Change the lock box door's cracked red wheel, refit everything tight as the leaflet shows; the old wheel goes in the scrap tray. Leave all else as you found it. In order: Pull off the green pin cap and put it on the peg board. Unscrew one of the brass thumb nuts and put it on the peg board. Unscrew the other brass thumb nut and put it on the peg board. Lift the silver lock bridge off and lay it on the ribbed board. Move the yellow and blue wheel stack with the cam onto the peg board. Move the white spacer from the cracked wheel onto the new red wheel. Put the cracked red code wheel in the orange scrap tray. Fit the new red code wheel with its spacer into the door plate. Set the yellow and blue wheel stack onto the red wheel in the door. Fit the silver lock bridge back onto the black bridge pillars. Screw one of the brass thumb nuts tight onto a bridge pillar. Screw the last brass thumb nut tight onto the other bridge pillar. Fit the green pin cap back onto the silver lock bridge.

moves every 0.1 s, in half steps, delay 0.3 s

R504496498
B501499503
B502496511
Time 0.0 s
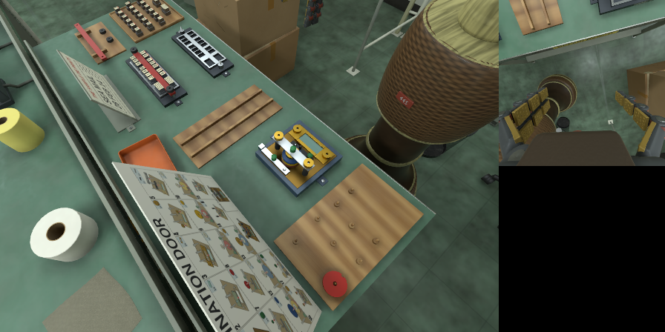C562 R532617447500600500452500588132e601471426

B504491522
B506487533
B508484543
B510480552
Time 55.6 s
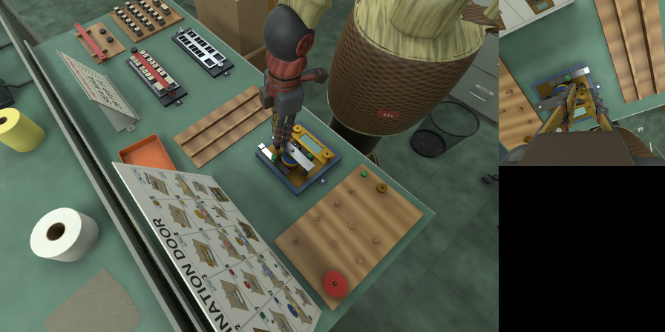C562 R513633346500600501465499594023e562478382

hold
R504496503498454501500
R504496503498410501500
R504496503500394500500
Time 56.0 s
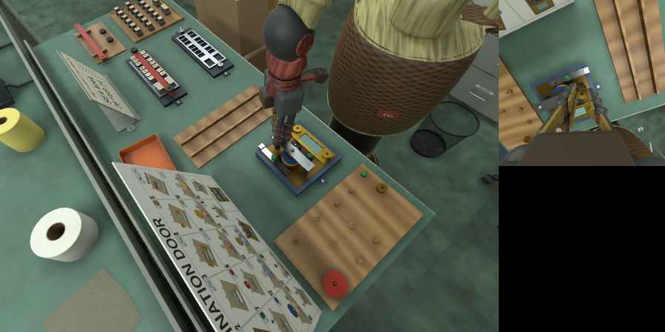C562 R513633346500600501465499594023e562478382

R504496503502394499500
R504496503502394499500
R502496504500394500500
R502496504500392500500
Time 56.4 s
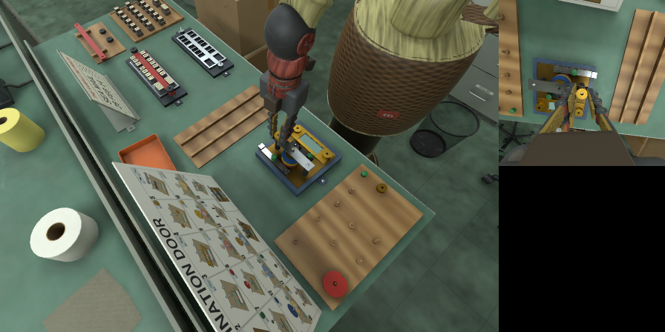C562 R513633346500600500412499547023e563478382

R502496504500392500500
R501496502500394500500
R501496502500394500500
R501496502500394500500
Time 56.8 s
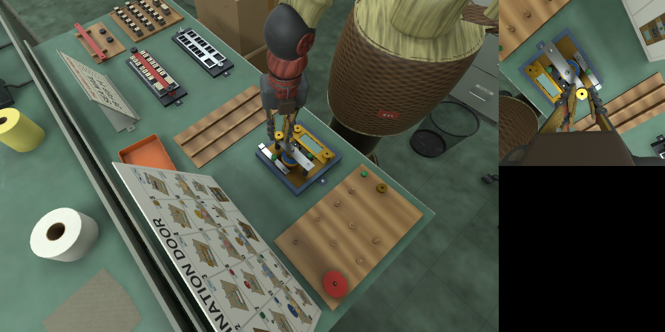C562 R513633346500600500403500478023e563478382

R501496502500394500500
R501496502501394502500
R501496502501394502500
R501496502500392500500
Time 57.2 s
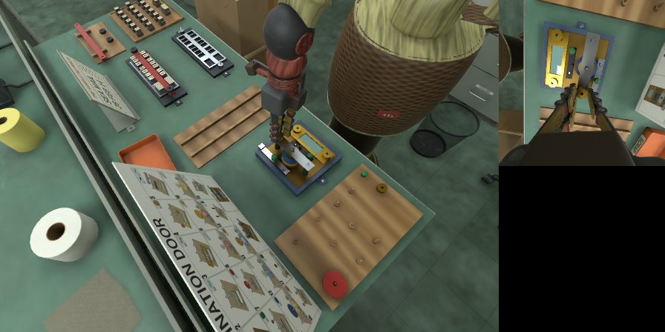C562 R513633346500600500448500415023e562478382

R501496502500400500510
R503496501500438500500
hold
hold
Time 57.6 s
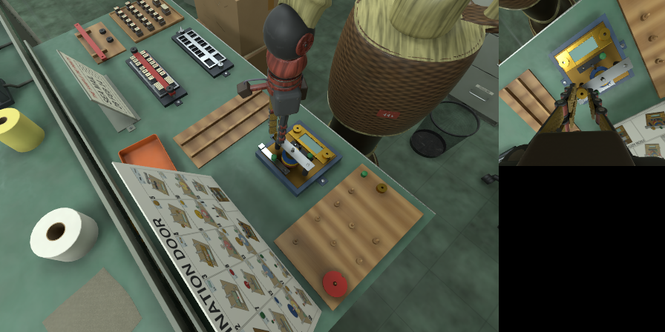C562 R513633346500600500534500406023e562478382

R503496501498500501500
hold
R502498504
hold
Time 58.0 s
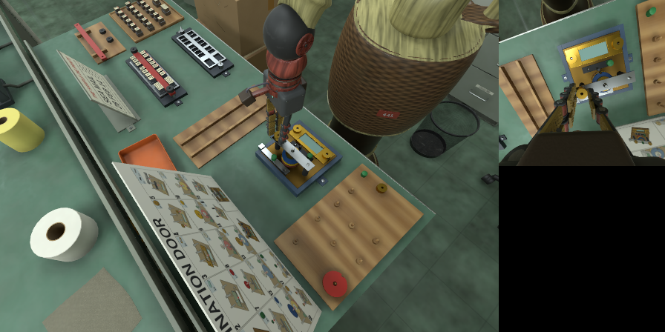C562 R513633346500600500543500409031e563478382

R503496501500508500500
R503496501500544500500
R503496501500582500500
R504498503500598500500
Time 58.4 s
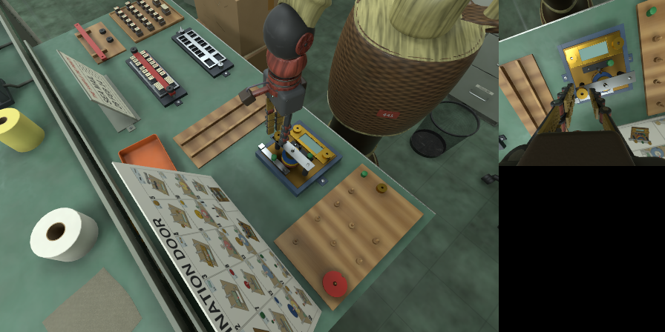C562 R513633346500600500542500409033e562478382

R501496502501602502500
R501496502501604502500
R503496501500604500500
R503498501500602500500
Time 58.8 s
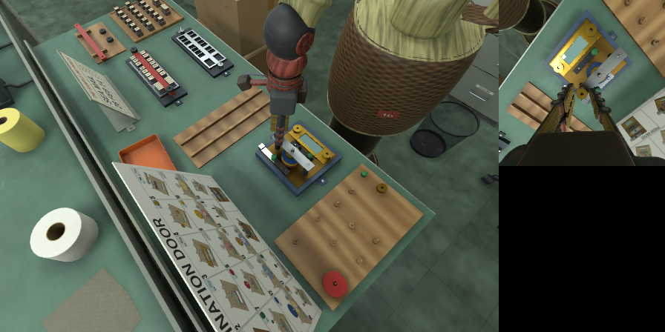C562 R513633346500600500483500401033e563478382

R503496501500602500500
R503496501500602500500
R504496503500604500500
R502498504500604500500
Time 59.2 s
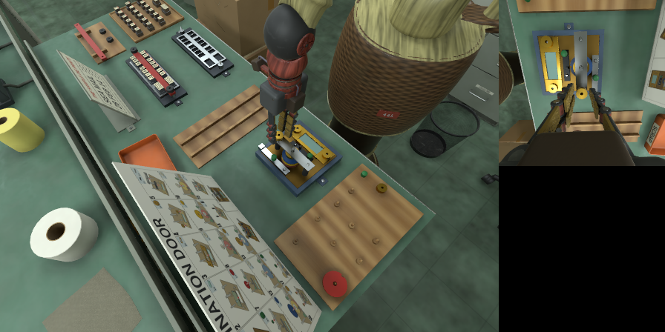C562 R513633346500600500413500450033e563478382

R501498502500602500500
R503496501500602500500
R503496501500602500500
R504496503500604500500
